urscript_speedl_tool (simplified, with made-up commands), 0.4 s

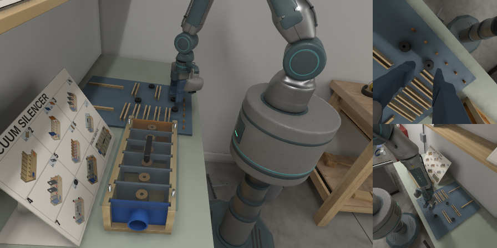R 43 534 920, 0 100 0, 48 0 -88, 44. Base. Camera 621, 8 58 81, 99 -14 0

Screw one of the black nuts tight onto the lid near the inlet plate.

speedl(in_tool([0.001, 0.002, 0.055, 0.00, -0.01, 0.00]), a=5)
rq_move(131)
set_base([0.000, 0.000, 0.000])
